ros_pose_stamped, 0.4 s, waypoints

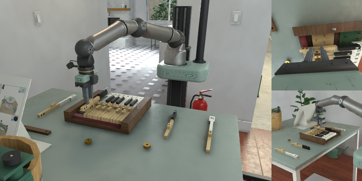R 724 -238 91, -1 0 -100, -100 0 1, 25. Base. Camera 1494 288 464, -87 -34 -34, -36 93 0
pose: {position: {x: 0.7245, y: -0.2385, z: 0.0907}, orientation: {x: 0.706, y: -0.708, z: -0.002, w: 0.003}}
gripper: {position: 0.0250}
base: {forward: 0.0000, left: 0.0000, turn_left: 0.000}

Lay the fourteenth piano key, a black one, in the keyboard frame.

pose: {position: {x: 0.7239, y: -0.2381, z: 0.0795}, orientation: {x: 0.706, y: -0.708, z: -0.001, w: 0.003}}
gripper: {position: 0.0130}
base: {forward: 0.0000, left: -0.0005, turn_left: 0.000}
